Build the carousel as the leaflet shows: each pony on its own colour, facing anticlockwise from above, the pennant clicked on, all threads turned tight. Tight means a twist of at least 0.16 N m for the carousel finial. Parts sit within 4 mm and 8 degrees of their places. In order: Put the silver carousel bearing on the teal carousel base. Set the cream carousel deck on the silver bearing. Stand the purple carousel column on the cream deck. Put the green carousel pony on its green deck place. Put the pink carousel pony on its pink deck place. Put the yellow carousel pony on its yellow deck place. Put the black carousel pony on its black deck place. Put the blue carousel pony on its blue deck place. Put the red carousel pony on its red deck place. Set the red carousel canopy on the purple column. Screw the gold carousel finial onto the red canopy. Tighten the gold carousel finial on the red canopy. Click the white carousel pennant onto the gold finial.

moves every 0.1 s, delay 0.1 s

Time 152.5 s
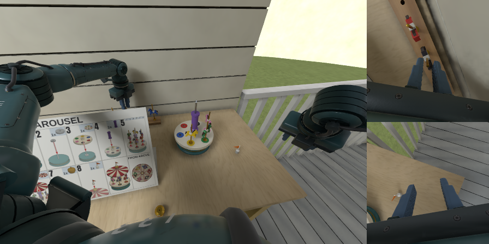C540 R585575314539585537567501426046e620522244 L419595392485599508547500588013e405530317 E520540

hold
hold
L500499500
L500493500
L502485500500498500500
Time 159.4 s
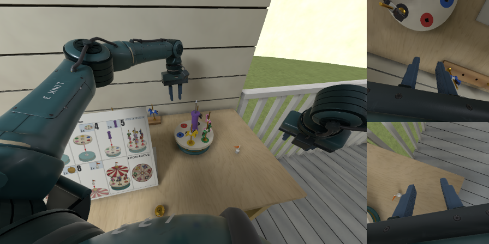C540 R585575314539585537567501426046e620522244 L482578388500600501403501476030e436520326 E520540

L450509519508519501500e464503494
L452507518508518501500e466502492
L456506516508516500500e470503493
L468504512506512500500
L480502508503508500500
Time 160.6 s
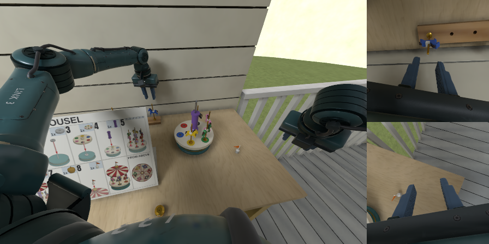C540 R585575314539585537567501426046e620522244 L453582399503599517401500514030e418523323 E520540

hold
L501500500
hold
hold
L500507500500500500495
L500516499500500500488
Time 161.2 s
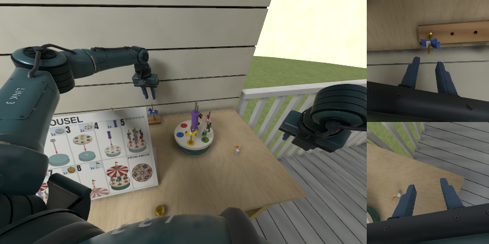C540 R585575314539585537567501426046e620522244 L454583399503598517401500514030e419522323 E520540

L500525499
L500529500
L500523500
L500514500501500500482
L500506500
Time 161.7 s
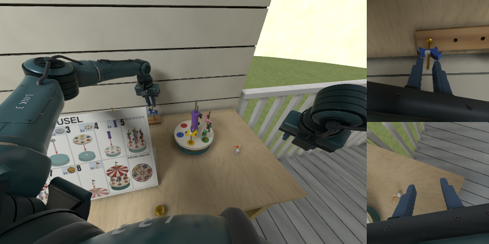C540 R585575314539585537567501426046e620522244 L454595399503599517401500514014e418528324 E520540

L499502500500500500500
hold
L500499500
L500493500
L501485499500499500500
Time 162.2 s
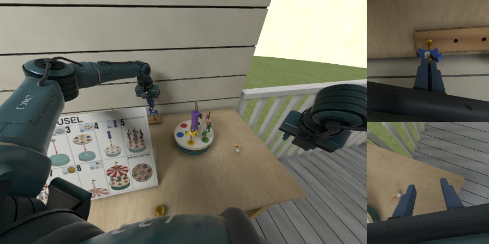C540 R585575314539585537567501426046e620522244 L453596399503598517401500514003e418528324 E520540

L504477496500493500500e501484498
L508473492500485500500e501481497
L514474486500477500500e502482497
L518479481500471500500e504482497
L521484477500469500500
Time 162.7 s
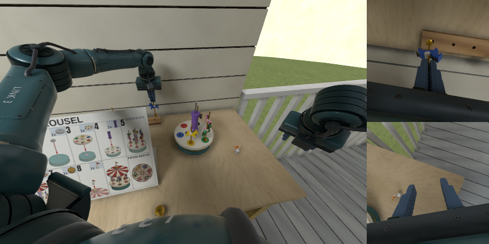C540 R585575314539585537567501426046e620522244 L458583394498598517401500487003e418521322 E520540

L523488474500469500500
L525491473499469500500
L527493471499468500500
L529494468500468500500e515485499
L530496465500468500500e516485499
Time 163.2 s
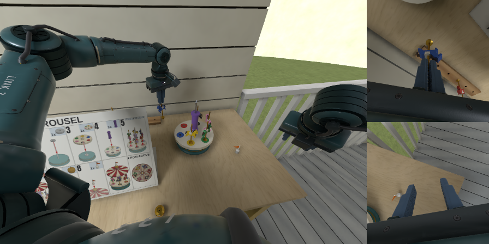C540 R585575314539585537567501426046e620522244 L471578379488599513425500434003e423513321 E520540

L531498464500467499500e517488500
L531501464500468500500e519490500
L531502465500469500500e521491500
L529502469500471500500
L521502477500478500500
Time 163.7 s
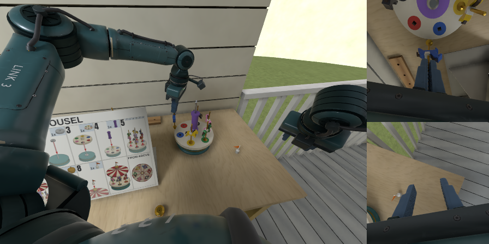C540 R585575314539585537567501426046e620522244 L488578359483598504475500403003e433507321 E520540

L514502485500486499500
L507502493499493499500
hold
L500500500500500500500
hold
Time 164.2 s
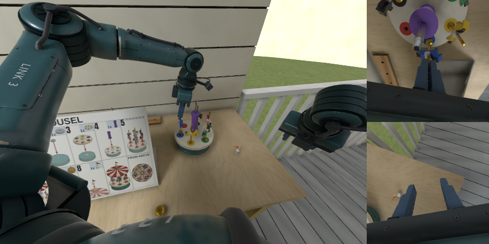C540 R585575314539585537567501426046e620522244 L493578354483599500494499400003e438506321 E520540

hold
L500502501
L500505501500499501500
L500506500
L500505500
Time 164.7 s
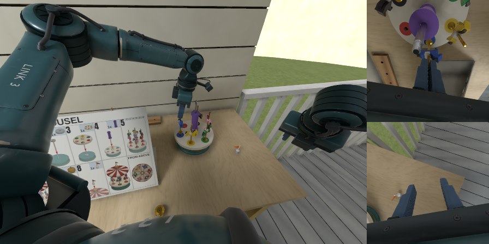C540 R585575314539585537567501426046e620522244 L493580354482598500495499400003e438506321 E520540

L500505500
L500505500
L500505500
L500505500
L500506500
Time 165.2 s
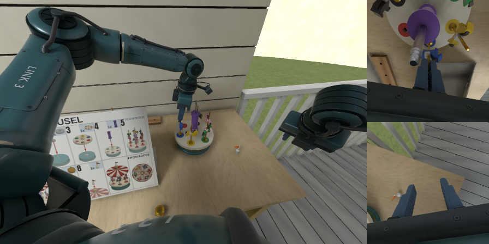C540 R585575314539585537567501426046e620522244 L493583354482598500494499400003e439508322 E520540

L500505500
L500503500
hold
hold
L500501500500500500518
hold
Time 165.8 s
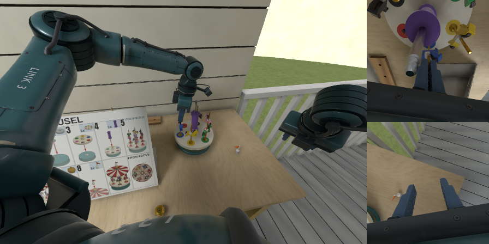C540 R585575314539585537567501426046e620522244 L493584354482598500494499400003e439509323 E520540

hold
hold
L501496500
L503488500
L499479502500502500509e499489495
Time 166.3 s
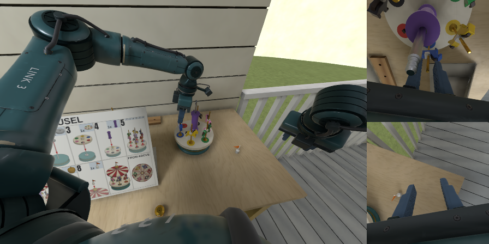C540 R585575314539585537567501426046e620522244 L493583354482598500494499400021e439508322 E520540

L490472505500505500500
L476475510500510500500
L458489516500515500500
L447502520500518500500
L444507521500519500500e454518494
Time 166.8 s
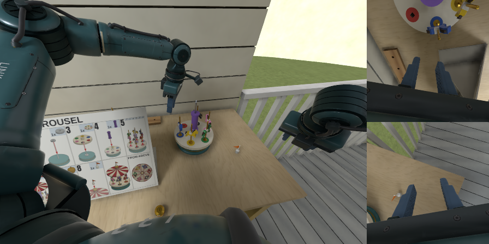C540 R585575314539585537567501426046e620522244 L480573360483598504476500403030e429505320 E520540

L444508521500519500500e456520492
L444508521500519500500e461516489
L446508521500519500500e464520488
L445508521500519500500
L444508520500519500500
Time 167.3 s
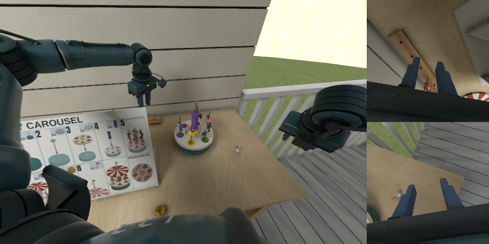C540 R585575314539585537567501426046e620522244 L450578371486599510443500418030e406515315 E520540

L445507520500519500500
L445507520500519501500
L445506521500520501500e485508489
L446505521500520500500
L449504520500518500500
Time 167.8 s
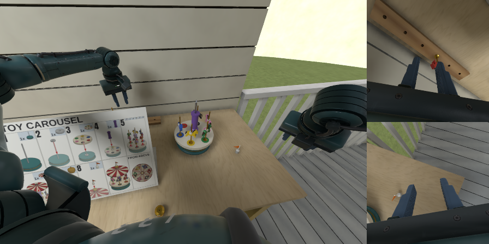C540 R585575314539585537567501426046e620522244 L420582383491599514417500444030e393523308 E520540

L456504516500515500500
L470502512501511500500
L483501507501507501500
L493500503
hold
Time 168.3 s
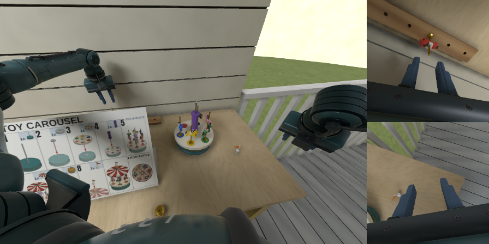C540 R585575314539585537567501426046e620522244 L402583389494598516407501463030e391526307 E520540

L500500500500500500500
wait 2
L501507500500500500495
L501516500500500500488
L500525500
L500528500
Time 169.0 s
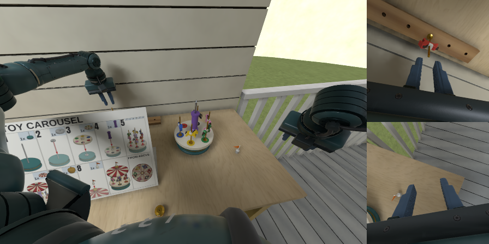C540 R585575314539585537567501426046e620522244 L402588390494598516407501463018e391529307 E520540

L500523500e502503503
L500514500500500500482
L500506500
hold
hold
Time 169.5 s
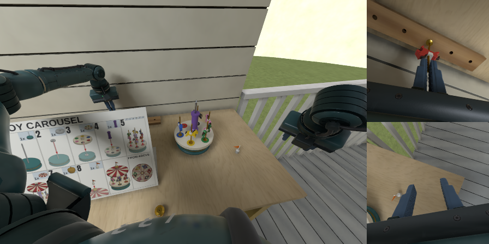C540 R585575314539585537567501426046e620522244 L402596390494598516407500463004e392530308 E520540

L500499500
L500493500
L502484500500502500500
L509476498500510500500
L518472496500518500500
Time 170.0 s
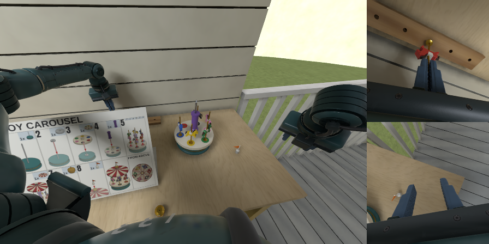C540 R585575314539585537567501426046e620522244 L402593390494598516407500464004e392529307 E520540

L527474495500526500500
L532479493500531500500
L535483493500533500500
L537486493500533500500e504493502
L539489492500533500500e506492504
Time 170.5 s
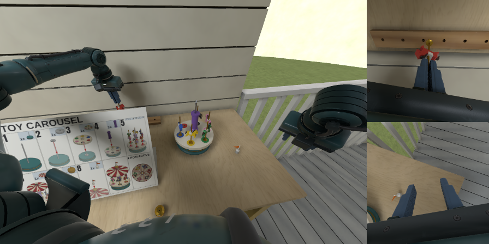C540 R585575314539585537567501426046e620522244 L417581386502598518401500513004e391526306 E520540

L539491491499533500500
L541492491499533500500
L543495491500533500500
L545496491500533499500
L546498491500533499500e517494512
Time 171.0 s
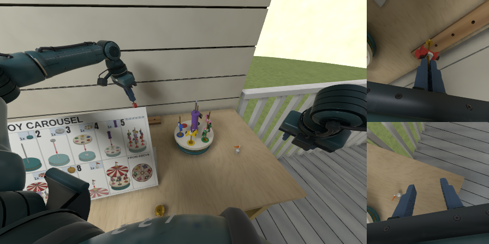C540 R585575314539585537567501426046e620522244 L439575381512598513428500569004e395523309 E520540

L548499491500533500500
L549500491500533500500
L550502491500533500500
L550503491500533500500
L550504491500533500500e534498516
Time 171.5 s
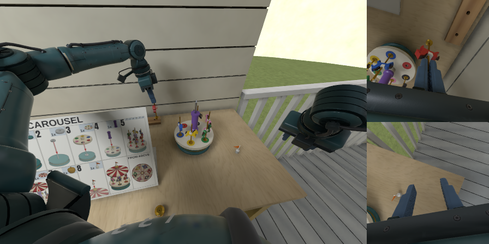C540 R585575314539585537567501426046e620522244 L469575376517598502489500599004e411522319 E520540

L550504491500532499500e536499515
L549504492500532500500e539502514
L545505492500530500500e538504512
L534504494500523499500e530503508
L521502497500515499500
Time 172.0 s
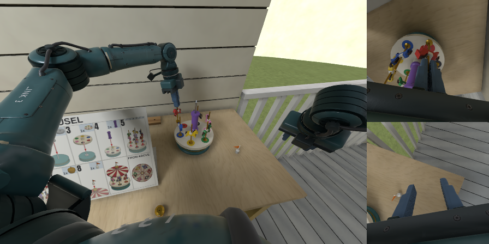C540 R585575314539585537567501426046e620522244 L492578371516598492542500591004e428522325 E520540

L510500499500507500500
L503500500501502500500
hold
hold
hold
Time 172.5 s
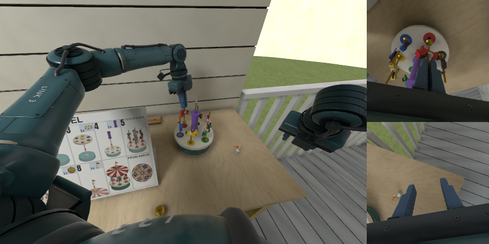C540 R585575314539585537567501426046e620522244 L498578370515598491555499584004e433523326 E520540

hold
hold
L499500500
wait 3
L500501501
L499503501499499499500
L499504501499498499500
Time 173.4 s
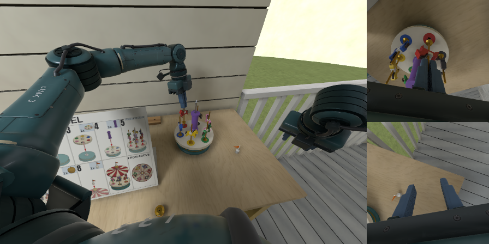C540 R585575314539585537567501426046e620522244 L498578371515598491554499584004e433523327 E520540

L499504500
L500504500
L500505500
L500505500
L500505500
